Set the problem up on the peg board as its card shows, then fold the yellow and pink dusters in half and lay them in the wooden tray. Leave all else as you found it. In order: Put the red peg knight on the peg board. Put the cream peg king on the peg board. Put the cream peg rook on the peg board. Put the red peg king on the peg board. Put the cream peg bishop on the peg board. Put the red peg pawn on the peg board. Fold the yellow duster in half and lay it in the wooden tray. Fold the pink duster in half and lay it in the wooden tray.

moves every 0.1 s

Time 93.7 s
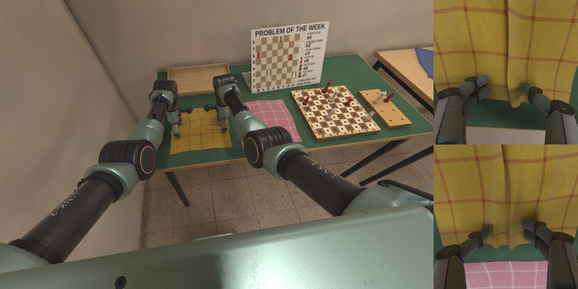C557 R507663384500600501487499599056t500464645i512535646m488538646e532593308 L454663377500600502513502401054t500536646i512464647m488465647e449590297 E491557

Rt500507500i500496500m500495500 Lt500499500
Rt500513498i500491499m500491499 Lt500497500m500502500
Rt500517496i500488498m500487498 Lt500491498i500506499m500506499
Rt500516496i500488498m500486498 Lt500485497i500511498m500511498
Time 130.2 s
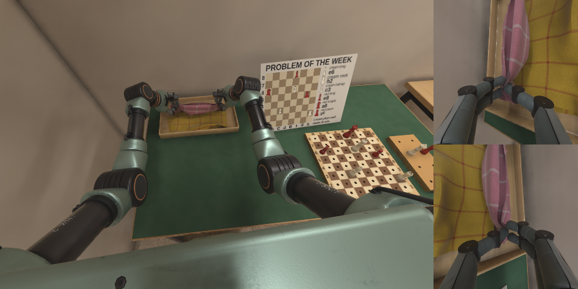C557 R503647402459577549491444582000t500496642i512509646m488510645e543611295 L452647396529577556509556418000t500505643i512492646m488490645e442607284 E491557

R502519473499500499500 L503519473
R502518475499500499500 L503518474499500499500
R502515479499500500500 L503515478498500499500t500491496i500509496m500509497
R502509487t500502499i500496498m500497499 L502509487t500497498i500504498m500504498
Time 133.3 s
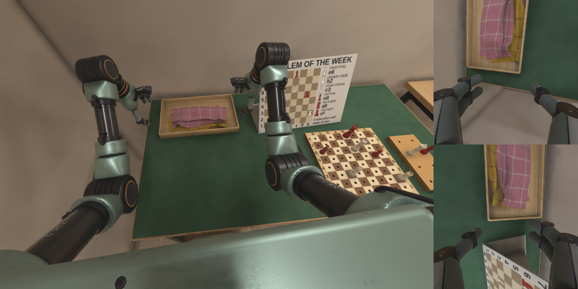C557 R525623381478594526486470594080t500451646i512548647m488548646e548609298 L433623367514594531514529405079t500549645i512453647m488453646e435609281 E491557

hold
hold
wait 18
R500501499 L500501499
R500507499e500507501 L500507499e500507501
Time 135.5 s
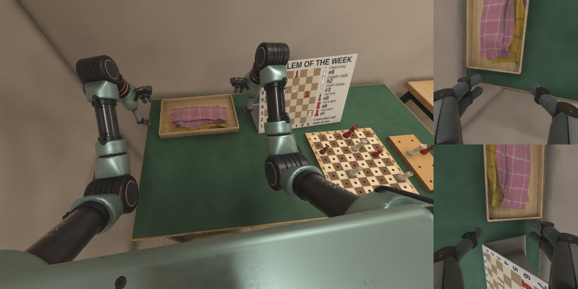C557 R524623381477594526486470594080t500451646i512548647m488548646e548609298 L433623367514594531514529405079t500549645i512453647m488453646e435609282 E491557

R500515499e500516501 L500515499e500516501
R500522499e500522501 L500522499e500522501
R500526499e500523499 L500526499e500523499
R500525499e500522499 L500525499e500522499
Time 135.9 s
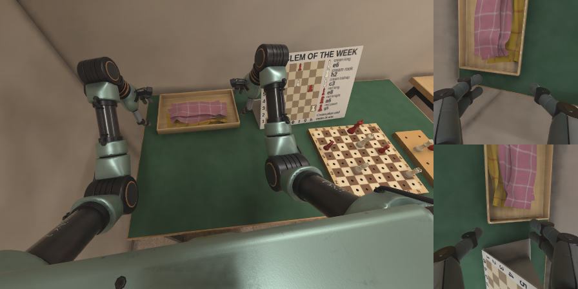C557 R524625381478594526486471594080t500451646i512548647m488548646e548609298 L433625367514594531514529405079t500549645i512453647m488452646e435609281 E491557

R500521498e500521500 L500521499e500520500
R500519499e500520501 L500519499e500520501
R500519499e500520502 L500519499e500520501
R500518499e500519502 L501518499e500520502
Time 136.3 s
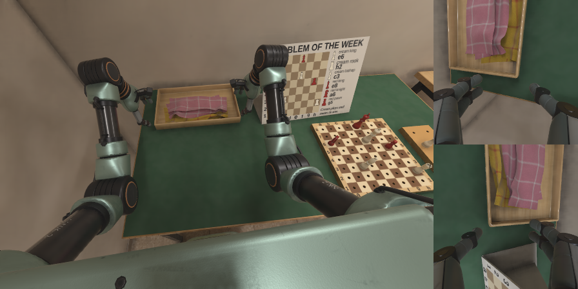C557 R524624381477594526486470594080t500451646i512548647m488548646e548609298 L433625367514594531514529405079t500549645i512452647m488452646e435609281 E491557

R501514499e500518504 L501513499e500518503
Re500510504 L500505499e500510503
hold
hold
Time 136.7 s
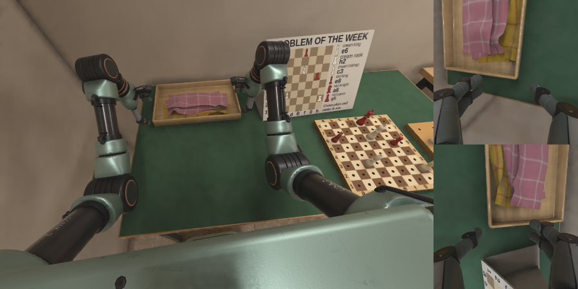C557 R525622381477594526486470594080t500451646i512548647m488548646e548609299 L433622367514594531514529405079t500549645i512452647m488452646e435609282 E491557

hold
hold
L500500503500504502500t500502500i500497500m500497500
L500500506501508504500t500511500i500489500m500489500
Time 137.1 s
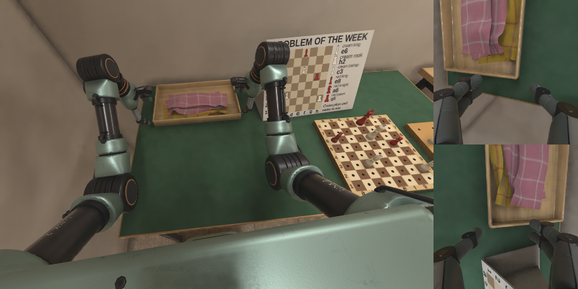C557 R525623381478594526486470594080t500451646i512548647m488548646e548609299 L433623368513594531510530405081t500550645i512451647m488451647e435609282 E491557

L500499510502512507500t500518500i500481500m500481500
L499498512502515508500t500523500i500477500m500477500
L498498513502516509500t500517500
L498499514502515509500t500509500
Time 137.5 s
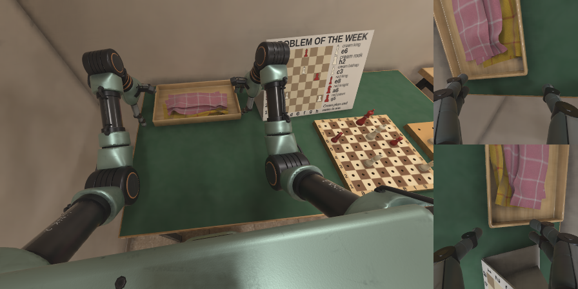C557 R525623381478594526486470594080t500451646i512548647m488548646e548609299 L432623374508595531486532406126t500574646i512427647m488427647e437605286 E491557

L499499513502516509500t500503500
L499498513502516509500i500499500m500499500
L499499513502516509500
L499498514503516509500
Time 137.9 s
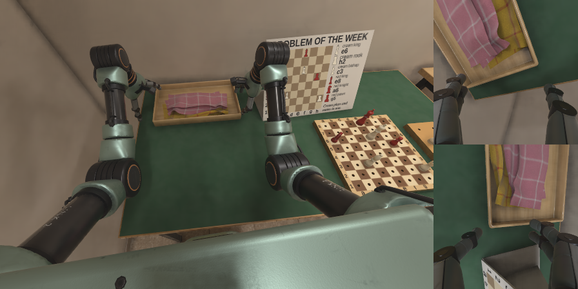C557 R525623381478594526486470594080t500451646i512548647m488548646e548609299 L432623379504595532463531412126t500575646i512426647m488426646e438601289 E491557

L498499513502516509500
L498498513502516508500
L499499513502515508500
L499498513503515509500
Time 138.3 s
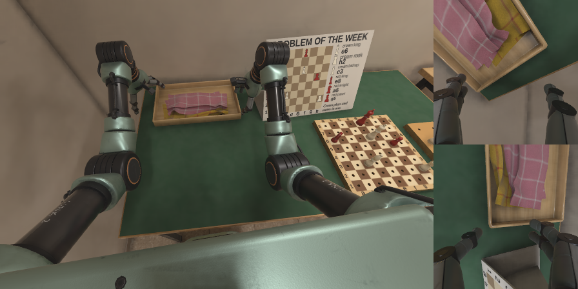C557 R525623381478594526486470594080t500451646i512548647m488548646e548609299 L431622386499594534438526426126t500575646i512426647m488426646e439598292 E491557

L499499513502516509500
L498498513502516509500
L498498513502516508500
L499499513503516508500
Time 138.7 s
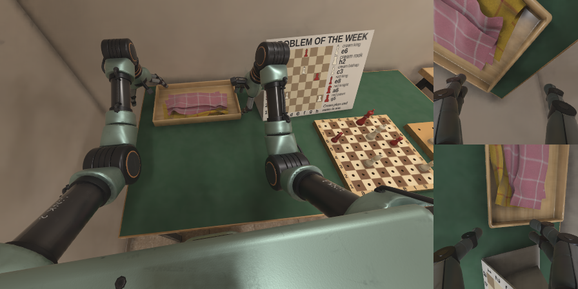C557 R525623381477594526486470594080t500451646i512548647m488548646e548609298 L430622392496593537419519444126t500575646i512426647m488426646e439594295 E491557

L498499513503515509500
L498499513502515509500
L499498513502516509500
L499499512502516509500
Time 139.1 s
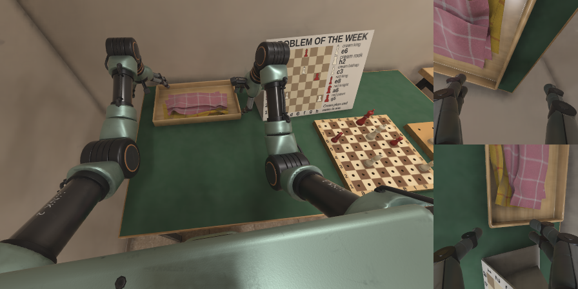C557 R525623381477594526486470594080t500451646i512548647m488548646e548609298 L429622398493591541407509465126t500575646i512426647m488426646e439590297 E491557

L499499511502516509500
L499500509502515508500
L498503510502513507500
L498508512502510505500
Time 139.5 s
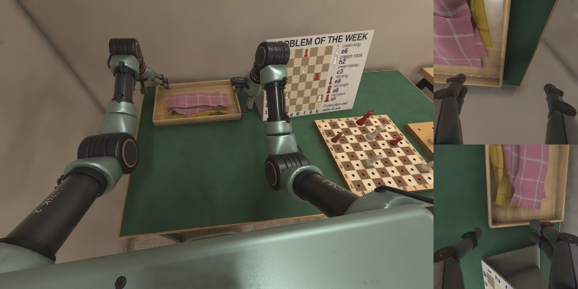C557 R525623381477594526486470594080t500451646i512548647m488548646e548609299 L429623404492589545401498485126t500575646i512426647m488426646e439587299 E491557

L498517512
L499524511
L499522506
L499516502
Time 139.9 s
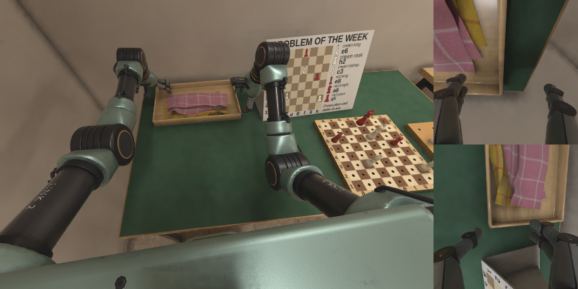C557 R525623381478594526486470594080t500451646i512548647m488548646e548609298 L428633408492589545401498487126t500575646i512426647m488426646e438582301 E491557

L500508499
L500502498
L501500498
hold
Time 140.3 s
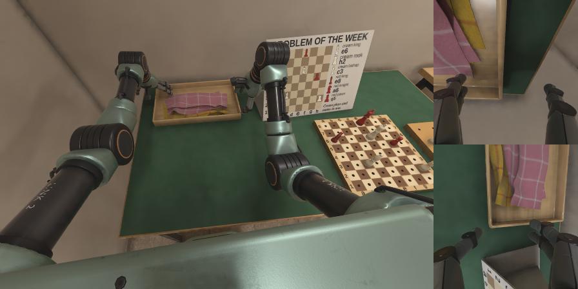C557 R525623381477594526486470594080t500451646i512548647m488548646e548609298 L428635408492589545401498487126t500575646i512426647m488426646e438582302 E491557

hold
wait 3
L500498497
hold
hold
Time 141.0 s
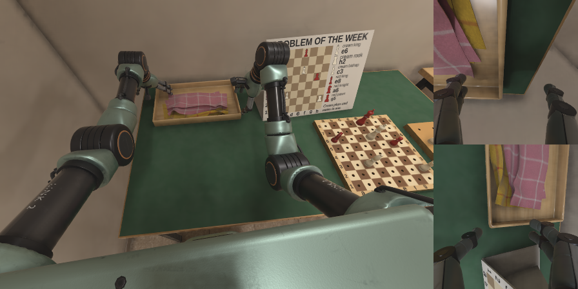C557 R525623381477594526486470594080t500451646i512548647m488548646e548609298 L428634408492589545401498487126t500575646i512426647m488426646e438582301 E491557

hold
L500500497
L500503496
L500504496
L500503497
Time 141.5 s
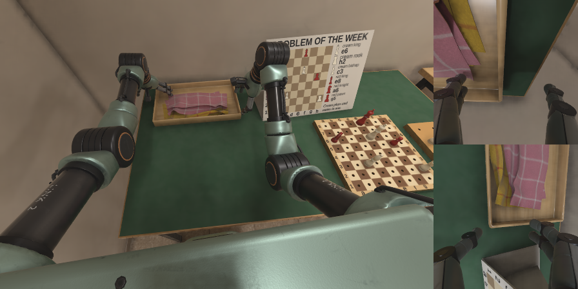C557 R525623381477594526486470594080t500451646i512548647m488548646e548609298 L428636407492589545401498487126t500575646i512426647m488426646e438584301 E491557

hold
L500500498
L500500498
L500501498
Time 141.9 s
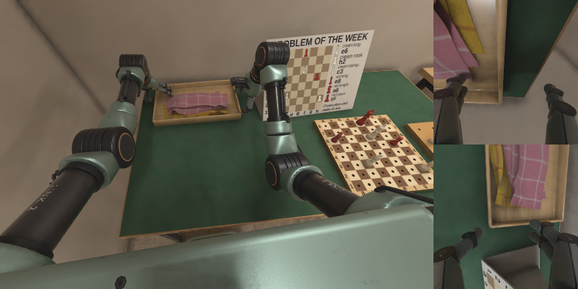C557 R525623381477594526486470594080t500451646i512548647m488548646e548609298 L428637407492589545401498487126t500575646i512426647m488426646e438584301 E491557

L500501498
L500501498
hold
L500500498
hold
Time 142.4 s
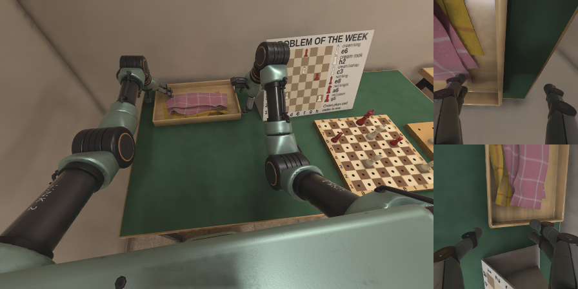C557 R525623381477594526486470594080t500451646i512548647m488548646e548609299 L428638407492589546401498487126t500575646i512425646m488426646e438584301 E491557

L500500498
Li500501500
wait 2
L499500498
L498500497
L496500496
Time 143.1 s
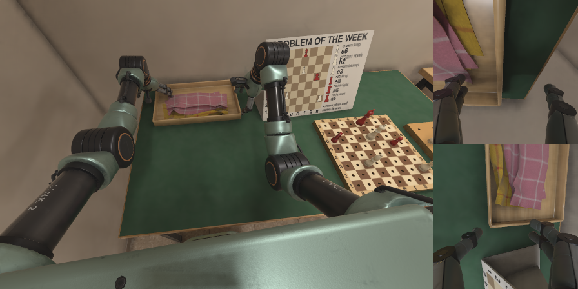C557 R525623381477594526486470594080t500451646i512548647m488548646e548609299 L428638407492589546401498487126t500575646i512425646m488426646e438584301 E491557

L495500495i500502501
L495500495
L495501495i500503502
L494501495i500504502
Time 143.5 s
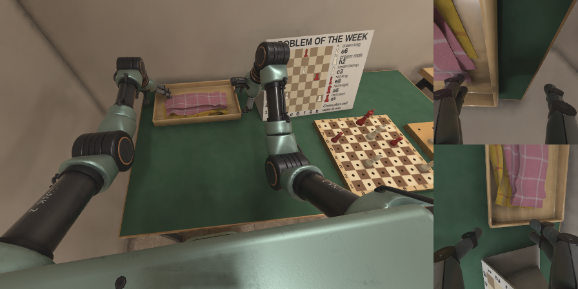C557 R525623381477594526486470594080t500451646i512548647m488548646e548609299 L426638406493589546401498487126t500575646i512424645m488426646e437586299 E491557

L494500495
L494501495i500506503
L494501495i500507503
L494501495
